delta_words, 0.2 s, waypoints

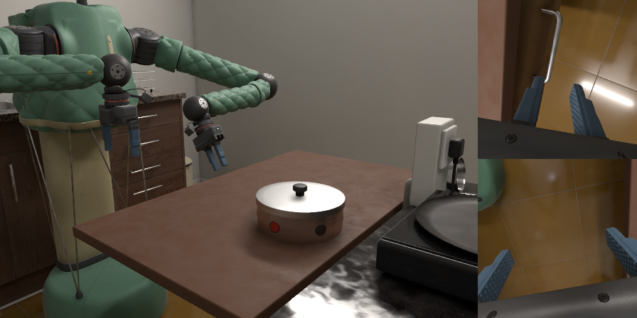R -325 253 1066, 0 100 0, 77 0 -63, 110. L -70 367 1289, 38 86 -35, -63 52 58, 32. Base. Camera 1146, 0 26 97, 100 2 0

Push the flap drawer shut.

R right 0 L left 3 up 12 away 13 tipaway 1 tipleft 1 B500500500
